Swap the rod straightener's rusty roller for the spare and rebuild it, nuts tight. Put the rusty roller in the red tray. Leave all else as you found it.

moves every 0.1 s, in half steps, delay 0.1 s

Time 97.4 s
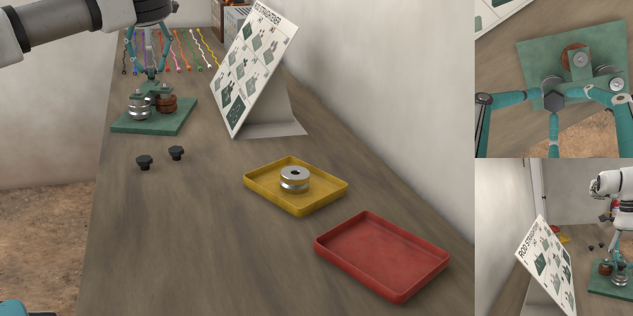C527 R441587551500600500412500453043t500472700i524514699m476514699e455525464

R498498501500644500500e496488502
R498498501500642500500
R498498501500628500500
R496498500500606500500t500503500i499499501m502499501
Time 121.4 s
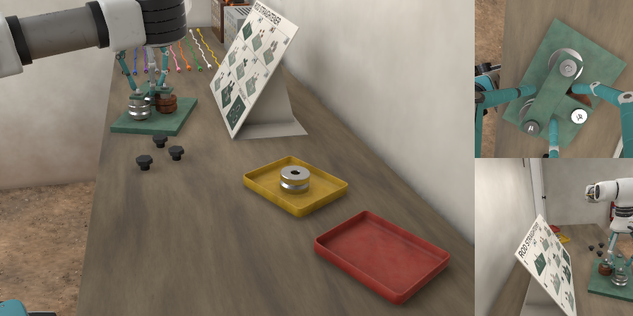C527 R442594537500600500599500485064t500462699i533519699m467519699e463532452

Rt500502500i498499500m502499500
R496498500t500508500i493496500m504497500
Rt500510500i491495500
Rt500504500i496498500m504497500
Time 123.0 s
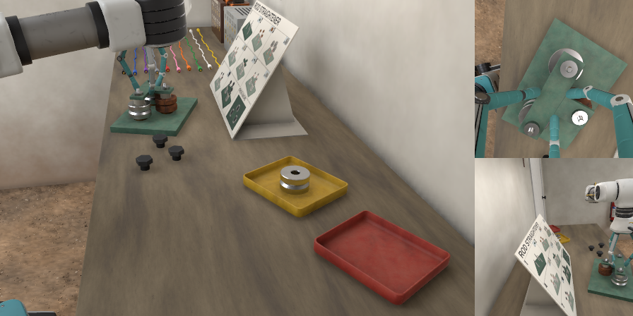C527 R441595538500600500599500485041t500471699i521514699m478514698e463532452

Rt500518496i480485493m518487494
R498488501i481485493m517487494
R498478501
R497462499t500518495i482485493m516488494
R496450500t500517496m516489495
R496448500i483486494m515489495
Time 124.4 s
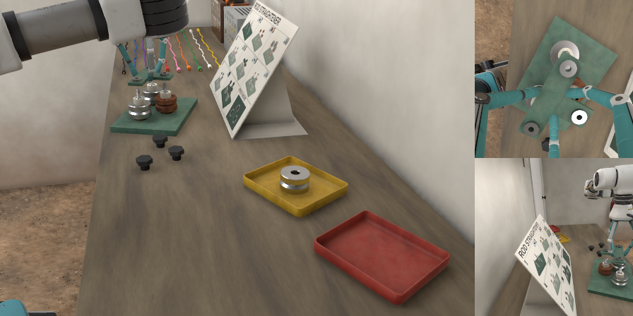C527 R443584530500600501599500485042t500470699i522513699m478514698e466527442

R520500391i484485494m514488495
R520502391
R521506392e520508395
R520516395
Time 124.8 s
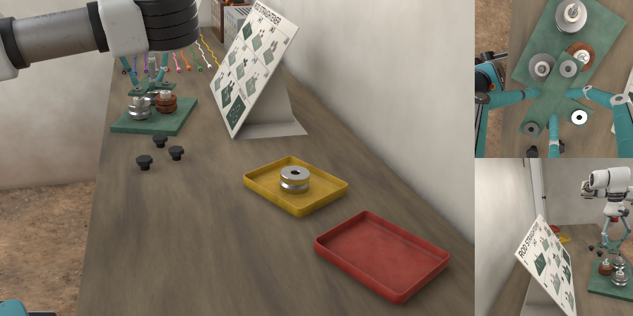C527 R447585514500600501599500484042t500470699i522513699m477513698e470529429

R518530400
R517542403
R517550406t500517496i485484493
R517552406
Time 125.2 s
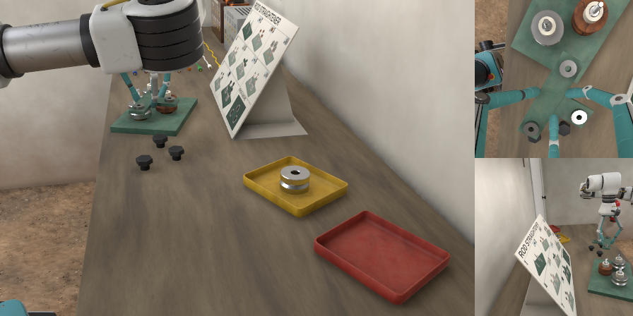C527 R451591494500600501599500484042t500470699i522513699m477513698e473533407

R516550409
R514542423
R512532440
R507518465
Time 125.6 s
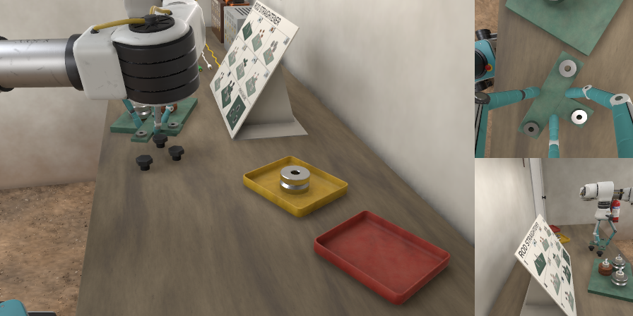C527 R454600479500600501599500484042t500469699i522513699m478513698e471538392

R501506484
hold
hold
hold
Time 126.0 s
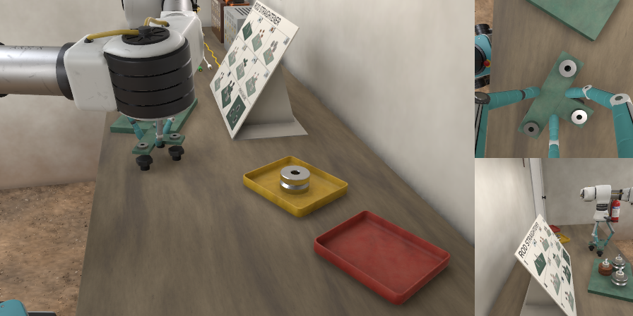C527 R455602476500600500599500484042t500469699i522513699m478513698e471539389

R496498502
R498504501499502498500
R498512501
R498518501m513488495
R496516502
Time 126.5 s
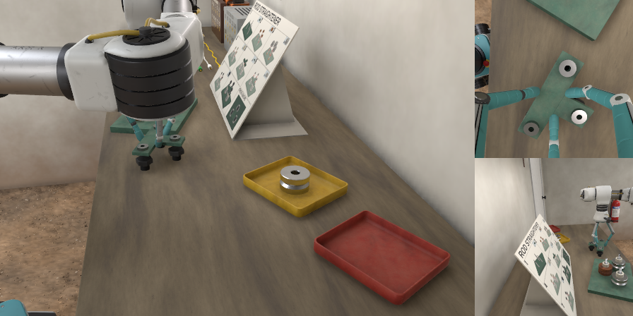C527 R455603476500600500599500484042t500469699i522513699m478513698e471540390

R496512502
hold
R497500499
hold
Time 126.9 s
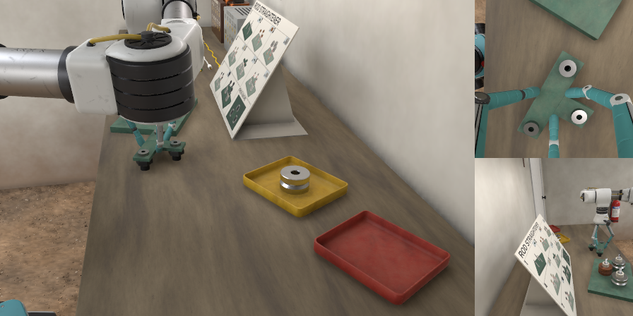C527 R455606476501600500599499484042t500469699i522513699m478513698e471541390

R497496499
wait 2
R496498500t500509498i492492497m506493498
R497498499500500500500t500501500i500500501m500500501
Rt500499500i501500500m499501500
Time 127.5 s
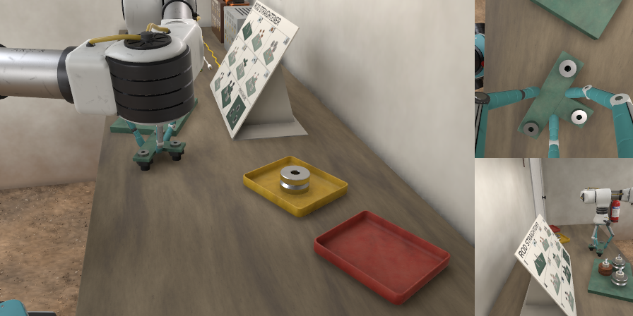C527 R455606476500600500599500484043t500469699i522513699m477513698e471541390

Rt500499500i501501500m499501500
Rt500498499i502500499m498501499
R496498502t500498500i502501500m498501500
Rt500493500i510505500m491504500
Rt500495501i511505501m492504501
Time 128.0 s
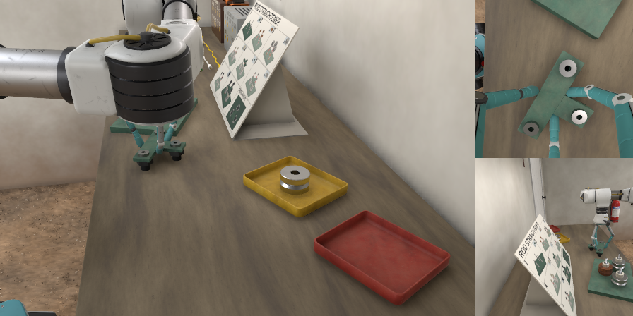C527 R455606476500600500599500483048t500466699i525515699m475515698e471541389

Ri507504501
Ri502501500
Ri499500500
hold
R497490499
R497480499e499488494
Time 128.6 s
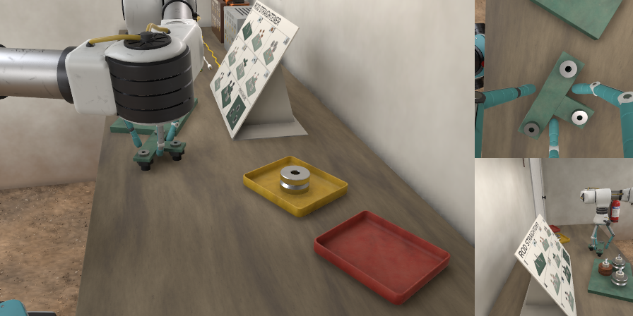C527 R455606476500600500599500484064t500461700i533519700m467519699e471541390

R497468499
R498460501
R497458513m499500500
R495458534
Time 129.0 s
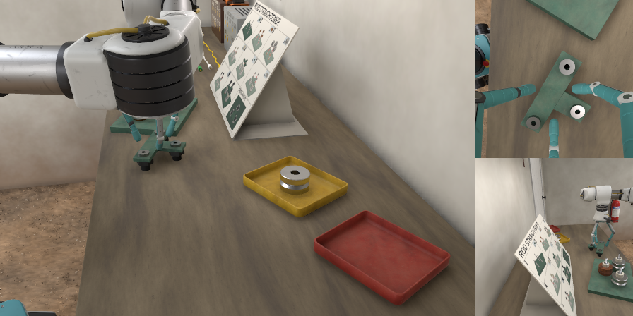C527 R455602476500600500599500484064t500461700i533519700m467519699e471539390

R494460566t500497500i503502500m496502500
R492460601
R491458626t500497500i503502500
R491456640500498500500
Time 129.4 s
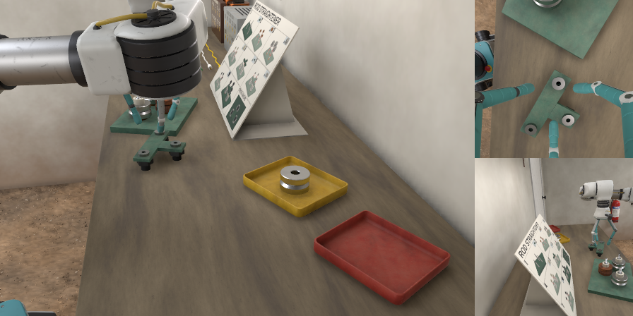C527 R455595488500600500599500483070t500459700i536521700m464521699e472536399

R490454642e491470635
R490456642
R490460642
R490466642
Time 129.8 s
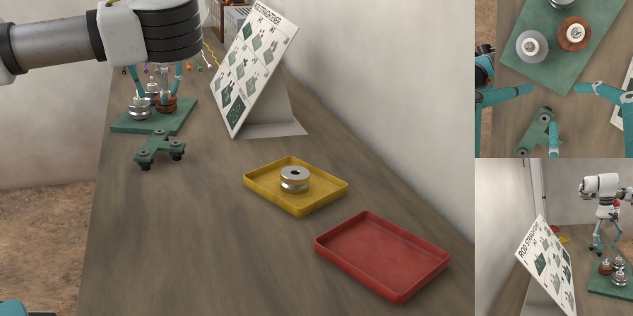C527 R454588511500600499599500484071t500458700i536521700m464521699e471531423

R491474631
R493482607
R493490573
R495494539
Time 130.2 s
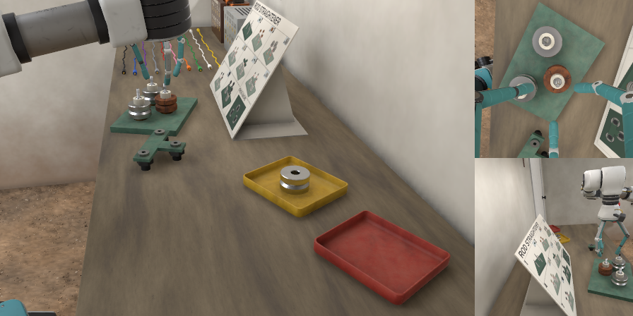C527 R453584534500600499599500484071t500458700i536521700m464521699e464527448

hold
hold
hold
R497508499
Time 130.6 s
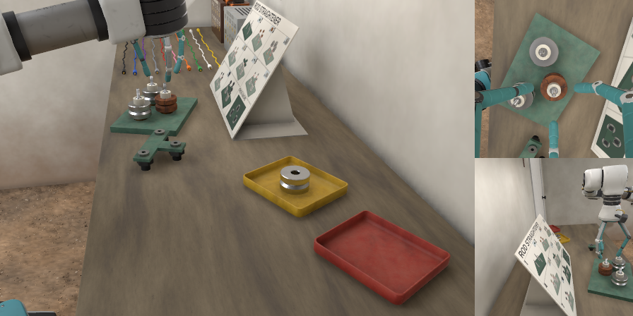C527 R453584536500600500599500484071t500458700i536521700m464521699e464527449

R498520501
R498538501500498500500
R498550501
R497558499
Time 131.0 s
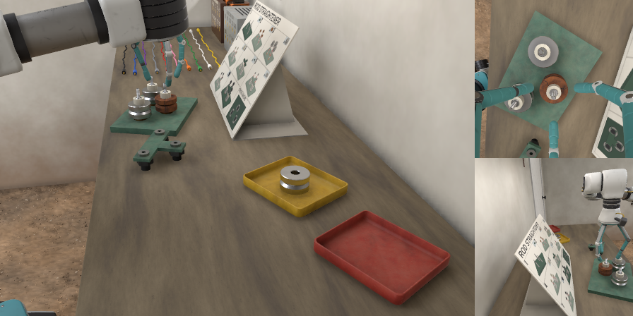C527 R453589536500600500599500485071t500458700i536521700m464521699e464530449

R497560499
R497558499
R496556500
R496544502
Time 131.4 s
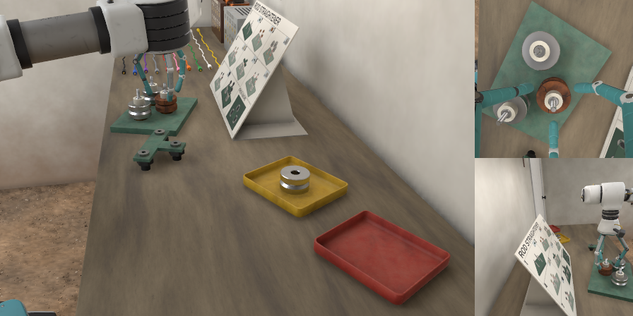C527 R453599536500600500599500485071t500458700i536521700m464521699e465535448

R496530502
hold
hold
hold
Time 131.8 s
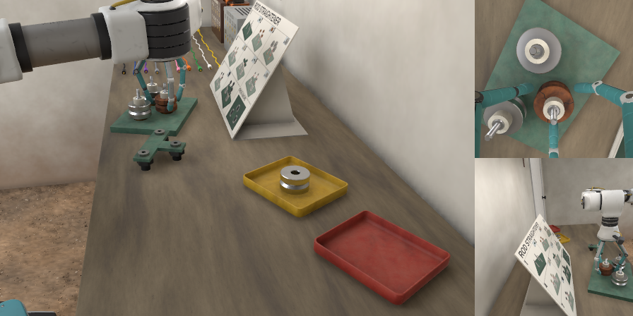C527 R453603536500600500599500485071t500458700i536521700m464521699e465537448

Rt500503500i498498500m502499500
Rt500509500i493496500m507496500
Rt500501500i498499500m502499500
Rt500514497i482490496m518490496
Rt500503500i498499500m502499500
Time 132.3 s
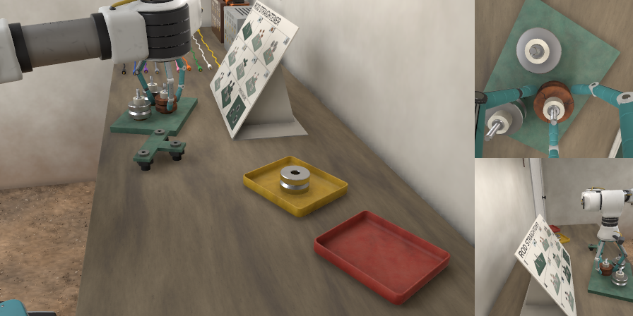C527 R453603536500600500599500485058t500464699i530518699m470517699e465537448

Rt500504501i501500501m499501501
Rt500517496i478487494m522488494
Rt500536487i453473479m546473480
Rt500546481i443467470m557467471
Rt500540485i449471475m551471475
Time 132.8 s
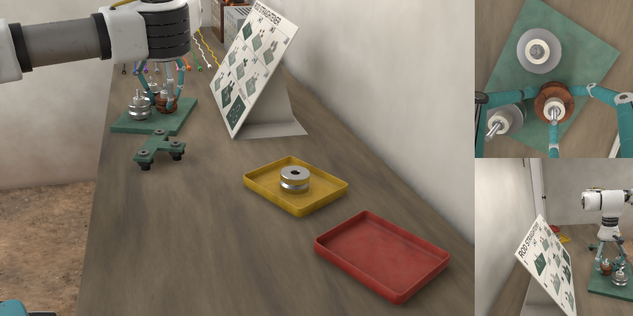C527 R452604536500600500599500485051t500469698i528516699m471516699e465537448

Rt500536487i452474478m548473478
Rt500533489i454475480m546473480
Rt500532490i455476481m544474481
Ri456477482
Rt500531490i457477482m543475482
R500488500i457478482
R499474498t500530491i458478483
R499450498
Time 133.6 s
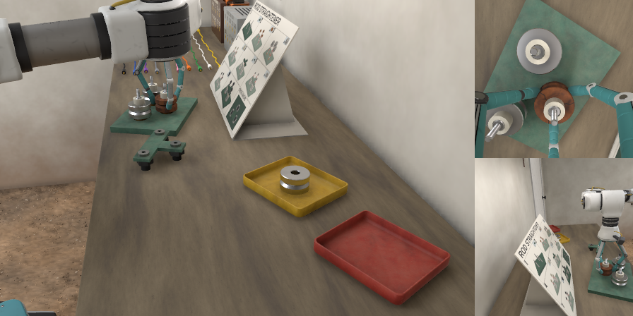C527 R452603536500600500599500485051t500469698i528515699m471516699e465537448

R499422498
R499406498
R499406498
R497420499
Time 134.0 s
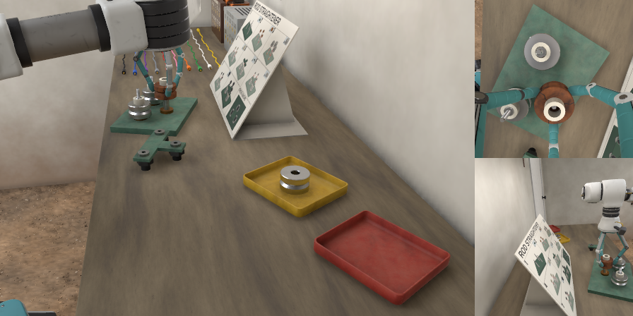C527 R453591536500600500599500485051t500469698i528515699m471516699e465531448

R497442499i457479483m543476482
R497458499
R502470495
R514478475500504500500t500529491i458479483m542476483
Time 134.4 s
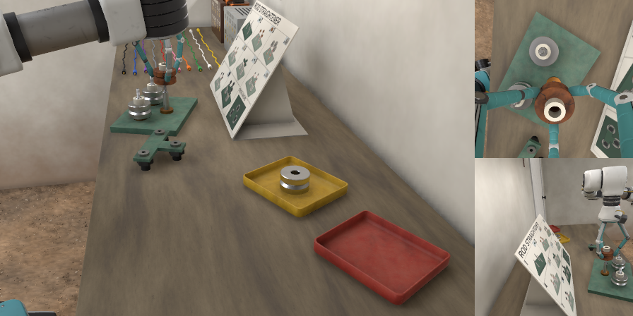C527 R453583536500600500599500485051t500470698i528516699m471517699e464527449

R534490444500510500500
R553498416500514500500
R567504398500516500500
R572506391500516500500e531508390
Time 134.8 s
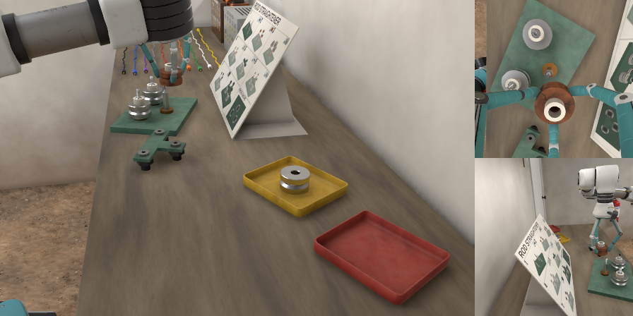C527 R459583526500600500598500480051t500470698i528516699m471517699e467527441

R573506388499516498500
R573506388499518498500
R573506388499518498500
R573508388498518501500
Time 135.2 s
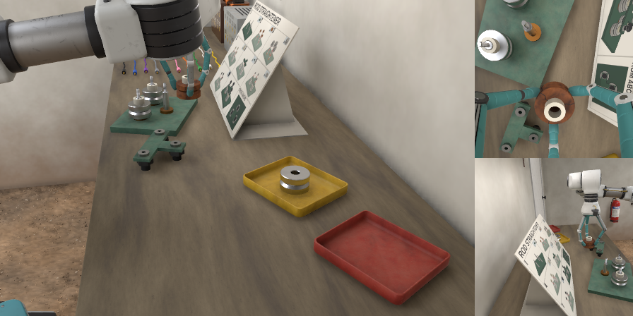C527 R474586505500600500595500469051t500470698i527516699m471516699e472530417

R575506389498516501500
R573506388500516500500
R574506390499518498500
R573506388499518498500
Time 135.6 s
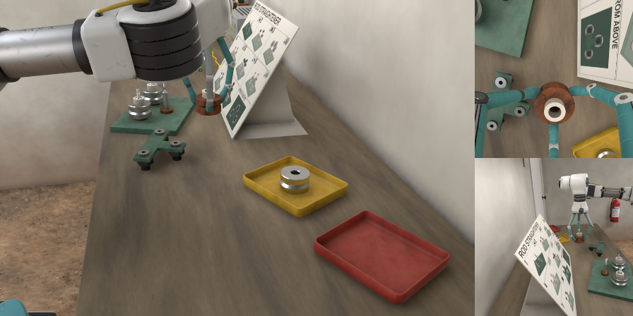C527 R485587489500600500592500461051t500470698i527516699m471516699e472532404

R574504390497518499500
R573504388500516500500t500528492i458480483m543477482e484506416
R573506388500518500500e481504420
R573506388499518498500
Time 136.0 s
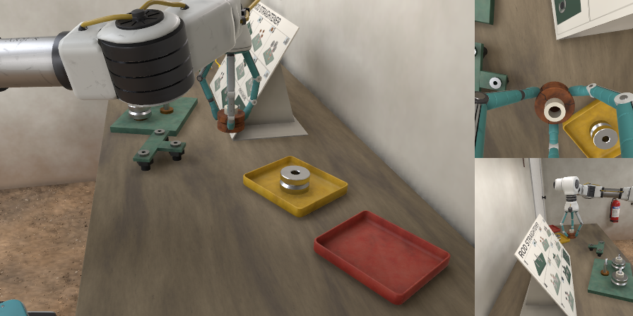C527 R498590470500600500588500452051t500470698i527516699m471517699e470534389

R573506388499518498500
R574506390499516498500
R573506388500516500500
R573504388499518498500
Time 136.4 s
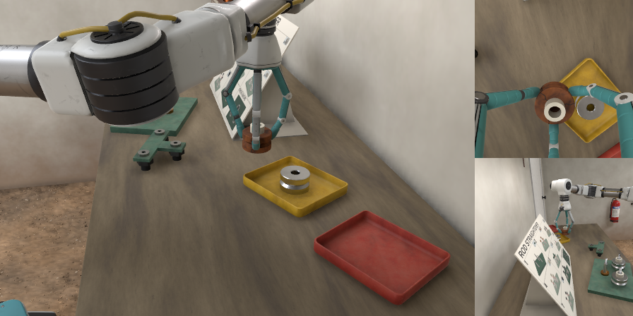C527 R512592448500600500582500442051t500470698i527516699m471517699e466535373

R573504388499518498500
R574504390499518498500
R574506390499518498500
R574506390499518498500
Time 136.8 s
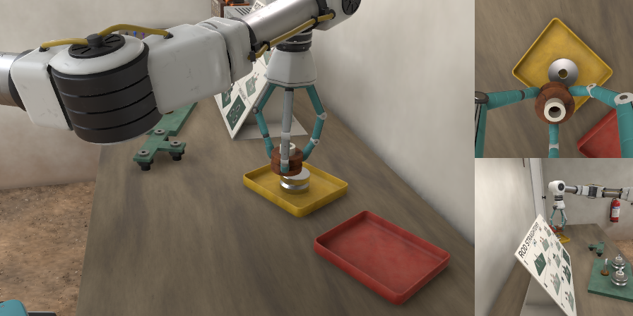C527 R524594432500600500576500435051t500470698i527516699m471517699e463537368

R573506388499518498500
R573504388499516498500
R573504388499516498500
R573504388499516498500e511494517
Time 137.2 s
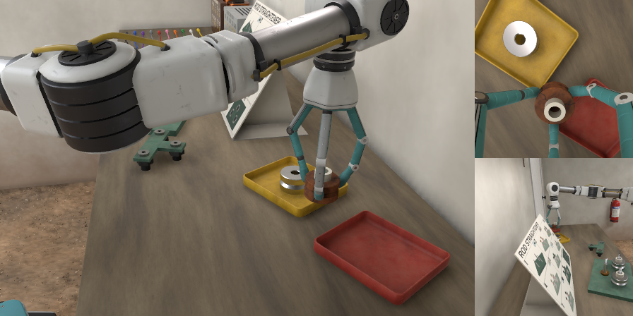C527 R537596413500600500569500428051t500470698i527516699m471517699e461537365

R573504388499518498500e517492529
R565504399499516498500e519492537
R553502416499514498500e523494544
R534498444t500527493i457481483m543477482
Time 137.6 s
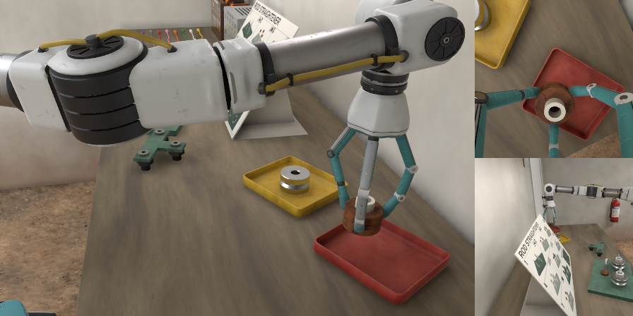C527 R549598394500600501562501421051t500470698i527516699m471517699e463536367

R517494471
hold
Rt500526493i458481483m542478483
Ri459481484
